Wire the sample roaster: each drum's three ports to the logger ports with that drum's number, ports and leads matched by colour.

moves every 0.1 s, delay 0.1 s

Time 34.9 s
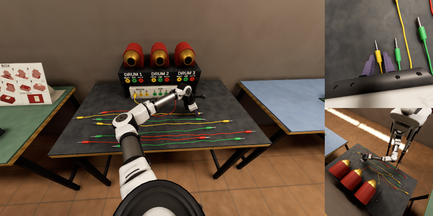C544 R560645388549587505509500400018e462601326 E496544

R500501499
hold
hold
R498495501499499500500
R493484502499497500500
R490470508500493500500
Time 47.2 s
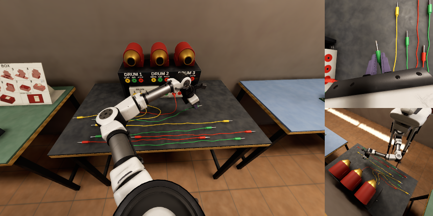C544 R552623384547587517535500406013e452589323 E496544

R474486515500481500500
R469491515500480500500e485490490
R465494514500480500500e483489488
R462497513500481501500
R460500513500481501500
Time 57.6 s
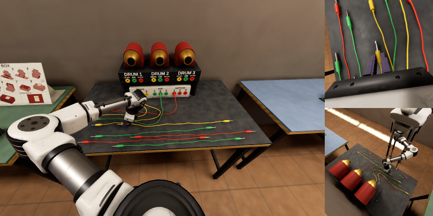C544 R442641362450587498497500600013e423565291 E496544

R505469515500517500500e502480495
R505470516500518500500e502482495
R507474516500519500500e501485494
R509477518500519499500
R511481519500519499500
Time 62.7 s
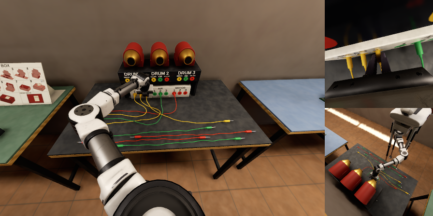C544 R470636426497587549600500506013e439576313 E496544

hold
R499499499500501500500
R502492492500502500500
R505484483500504500500
R512479472500510500500e482486480
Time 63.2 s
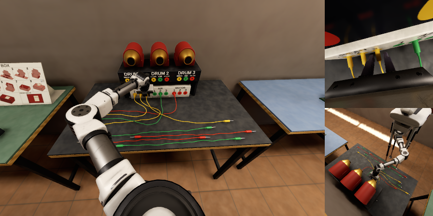C544 R471634424498587550600500504027e438575312 E496544

R518479465500515500500e479486475
R524483461500518500500e481488476
R528488462499519499500
R532491465499519499500
R535495467499519500500
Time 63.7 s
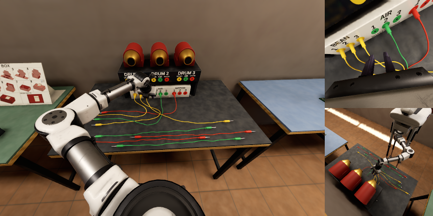C544 R482625406512587549597500476027e428570301 E496544

R538497469500519500500e495500493
R540499471500519499500e498499497
R541500473500519499500
R542501474499519500500
R543502474499519500500
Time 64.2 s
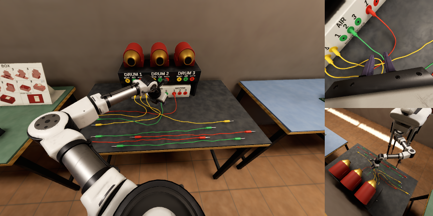C544 R502624391528586542584500445027e426570298 E496544

R543502474499519500500e506504509
R543503473500519499500e508505511
R543502474500519499500e510504513
R543502474500519499500
R542502474500519500500
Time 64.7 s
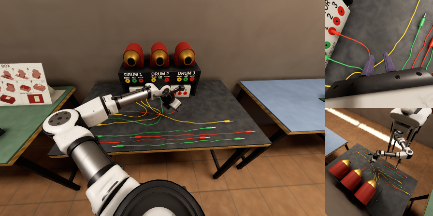C544 R525625377540587530560500420027e430573303 E496544

R542502473500519500500
R543502473500519500500e516504518
R542504474499518500500e518503519
R541504475499518500500e521503520
R539506477500518500500e522509520
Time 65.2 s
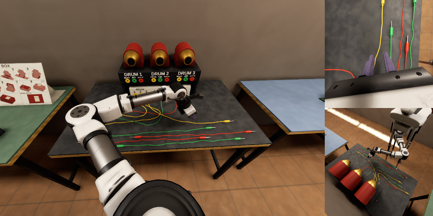C544 R547627364547587515531500405027e438575312 E496544

R535507479500517499500e522508518
R527509485500514499500
R519511491500511500500
R511508496500507500500
hold
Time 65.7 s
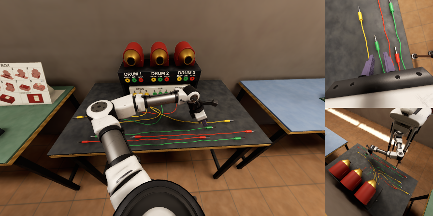C544 R562631356550587503505500400027e448579321 E496544

R501502500
hold
R500500500
hold
hold
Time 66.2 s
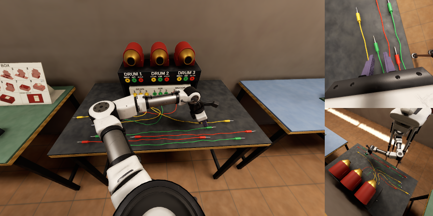C544 R562631356550587502504500400027e449580321 E496544

hold
R505506501500499500500
R510512503500498500500
R513517503500497500500
R514517503500497500500
R513517502500497500500
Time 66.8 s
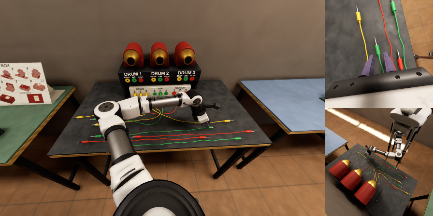C544 R566636357550587503507500400027e452582323 E496544

R511515502e511504506
R508513502e507502504
R506510501
R504507500
R502504500
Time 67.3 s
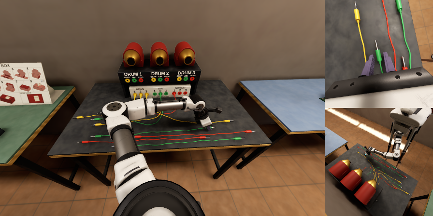C544 R571643357550587504509500400027e456584326 E496544

hold
R500500500
hold
hold
R500500500500500500473
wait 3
